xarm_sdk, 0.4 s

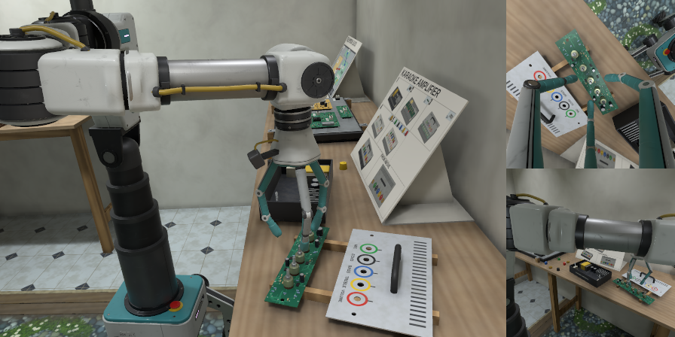R 515 -384 81, 0 0 -100, -27 96 0, 63, tips 0 -37 200, 34 19 200, -33 19 200. Base. Camera 549 -999 471, -16 91 -38, 99 13 -9
arm.set_servo_cartesian([514.5, -383.5, 80.7, -179.9, -0.2, -164.4])
arm.set_gripper_position(307)
arm.move_thumb(0.0, -36.6, 199.8)
arm.move_index(33.5, 19.3, 199.8)
arm.move_middle(-33.5, 19.3, 199.8)
base.move(0.0, 0.0, 0.0)

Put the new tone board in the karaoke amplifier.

arm.set_servo_cartesian([514.1, -383.4, 76.4, -179.8, -0.1, -164.4])
arm.set_gripper_position(160)
arm.move_thumb(0.0, -22.2, 199.8)
arm.move_index(21.5, 12.4, 199.9)
arm.move_middle(-21.5, 12.4, 199.9)
